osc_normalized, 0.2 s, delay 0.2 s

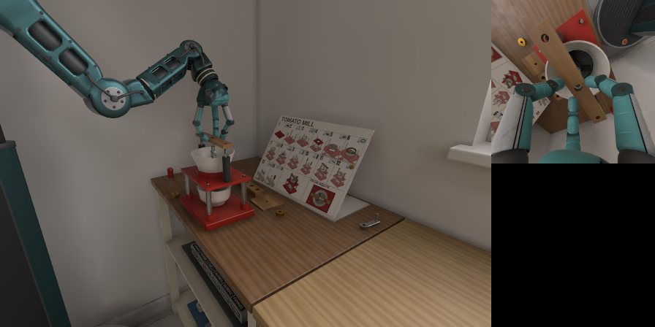R 395 354 253, 0 0 -100, -97 26 0, 36, tips 0 -25 152, 27 15 153, -20 12 152. Base. Camera 662 -374 420, -22 92 -32, 97 23 -1

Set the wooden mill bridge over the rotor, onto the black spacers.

[0.000, 0.000, -0.006, 0.000, 0.000, 0.000, 0.73, 0.000, 0.000, 0.000, 0.000, 0.000, 0.000, 0.000, 0.000, 0.000, 0.000, 0.000, 0.000]
